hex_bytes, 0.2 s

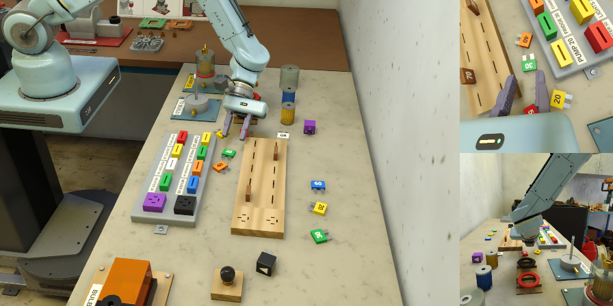R -5 579 837, -28 64 -72, -93 0 36, 33. Camera 620, 0 61 79, 100 0 0

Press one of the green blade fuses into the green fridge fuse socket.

7FB8078B68147FC8028AA
